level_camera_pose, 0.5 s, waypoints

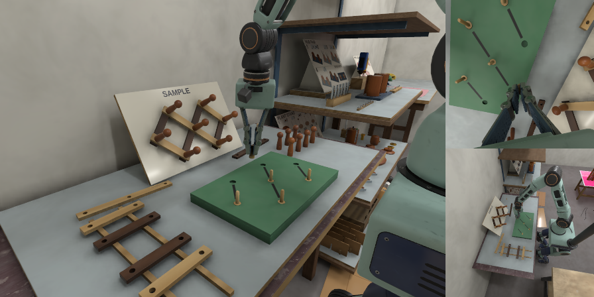R 83 253 672, 0 99 11, -99 -2 16, 7. Base. Camera 1073, 0 36 93, 100 0 0
R521563418500599511401498516007 B500500500

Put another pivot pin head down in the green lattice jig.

R529568421501599511402499520001
